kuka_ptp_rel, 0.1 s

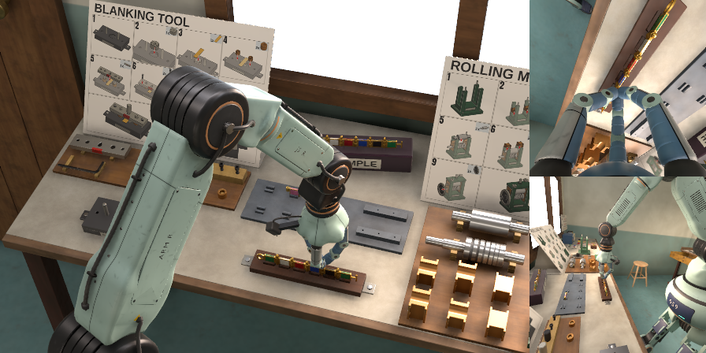R joints 33 29 110 9 34 -33, 369 -257 861, 0 1 -100, 99 -14 0, 0, tips 0 -7 147, 7 4 147, -6 4 147. Torso joints 255. Camera -641 -396 2171, 67 16 -73, 18 -98 -5

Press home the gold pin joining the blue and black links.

PTP_REL {A1 -0.01, A2 0.12, A3 0.00, A4 0.03, A5 -0.12, A6 -0.02}
SET_thumb({thumb_x 0.0, thumb_y 2.1, thumb_z -1.5})
SET_index({index_x -1.4, index_y -0.3, index_z -1.8})
SET_middle({middle_x 1.5, middle_y -1.3, middle_z -1.8})
